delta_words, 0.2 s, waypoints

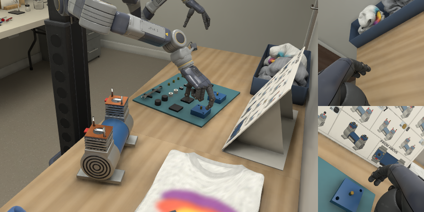R 170 555 1042, 0 100 0, 82 0 -57, 73, tips 15 3 125, 24 91 125, 6 91 125, -10 40 67, -21 39 60. L 218 451 1700, 0 100 0, -99 0 14, 96, tips 15 12 123, 21 -106 124, 4 -106 125, -13 -107 122, -28 -104 102. Base. Camera 1425, 2 49 87, 100 -5 0

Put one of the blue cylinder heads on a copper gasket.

R right 7 up 9 away 9 tipaway 0 open 1t500500500i500499500m500500500r500500500l501500500 L right 0 cw 1 B501500500
